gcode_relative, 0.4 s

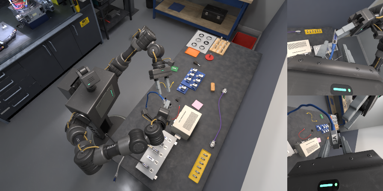R 567 -9 576, -2 92 -38, 8 38 92, 35. L 529 49 611, 48 -62 -62, -63 -74 24, 44. Base. Camera 632 -418 1332, -23 47 -85, 92 40 -2

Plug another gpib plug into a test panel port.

T1 G91 G1 X0.0 Y0.0 Z0.0 A0.0 B0.0 C0.0 S0.0
